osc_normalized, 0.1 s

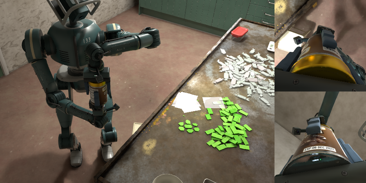R 432 86 309, -1 -1 100, -98 18 -1, 76. L 433 89 291, -1 0 -100, -14 -99 1, 84. Camera 1391 68 1060, -76 16 -63, 19 98 2

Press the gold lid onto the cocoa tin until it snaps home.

[0.000, 0.000, 0.000, 0.000, 0.000, 0.000, -0.20, 0.000, 0.000, 0.000, 0.000, 0.000, 0.000, -0.35]
